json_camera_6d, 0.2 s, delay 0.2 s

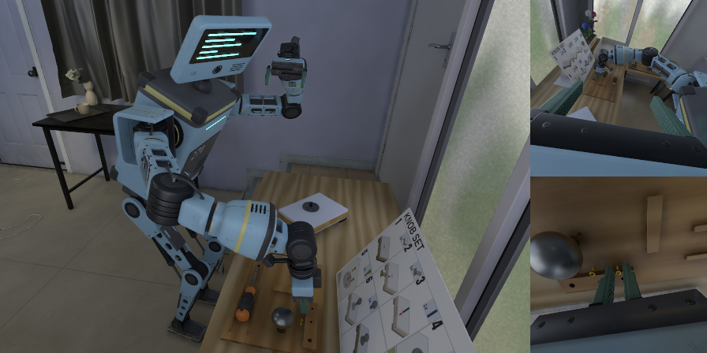R 100 331 790, 10 88 46, 11 -47 88, 15. L 66 -320 1043, -14 76 -64, -99 -11 9, 110. Base. Camera 692, 3 -88 -47
{"right": {"position": [0.100, 0.331, 0.790], "rotation": [-0.989, 0.032, 0.143, 0.112, -0.468, 0.876], "gripper": 0.015}, "left": {"position": [0.066, -0.320, 1.043], "rotation": [0.000, -0.645, -0.764, -0.990, -0.110, 0.093], "gripper": 0.110}, "base": [0.000, 0.000, 0.000]}

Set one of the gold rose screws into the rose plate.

{"right": {"position": [0.100, 0.325, 0.787], "rotation": [-0.989, 0.033, 0.145, 0.113, -0.467, 0.877], "gripper": 0.000}, "left": {"position": [0.066, -0.320, 1.043], "rotation": [0.000, -0.645, -0.764, -0.990, -0.110, 0.093], "gripper": 0.110}, "base": [0.000, 0.000, 0.001]}
